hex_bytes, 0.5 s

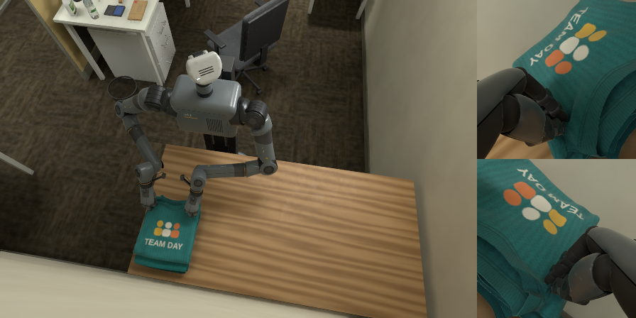R -446 1460 406, 3 100 -1, -7 -1 -100, 0, tips 13 46 122, 24 52 125, 6 60 123, -13 50 121. L -248 1460 376, -4 100 0, 29 1 96, 0, tips 15 -45 123, 24 -57 126, 6 -60 123, -13 -53 121. Base. Camera 1557, 0 91 41, 100 0 0

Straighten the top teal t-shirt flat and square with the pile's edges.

80E7D37A1800800800FFF8008008008008008008008008008008008007FF8207A67FF80180EFFF800800800800800800800800800800800800800800800
